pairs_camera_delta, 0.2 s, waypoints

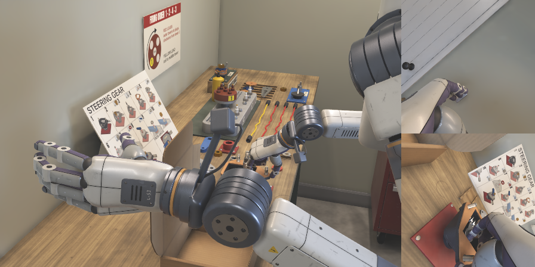R 176 114 1360, 2 72 70, -99 -8 12, 26, tips 15 18 124, 15 75 125, 6 44 65, -10 41 57, -21 41 52. L -151 16 632, -58 -36 73, 81 -13 57, 96, tips 15 12 123, 21 -106 124, 4 -106 125, -13 -107 122, -28 -104 102. Base. Camera 725, 2 -92 -39

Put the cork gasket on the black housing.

R: position x=+0 y=+0 z=+0 grip=+4 thumb thumb_x=+0 thumb_y=-3 thumb_z=+0 index index_x=+0 index_y=+3 index_z=+0 middle middle_x=+0 middle_y=+0 middle_z=+0 ring ring_x=+0 ring_y=+0 ring_z=+0 little little_x=+1 little_y=-1 little_z=+1 | L: position x=+0 y=+0 z=+0 | base forward=+0 left=+0 turn_left=+0.0
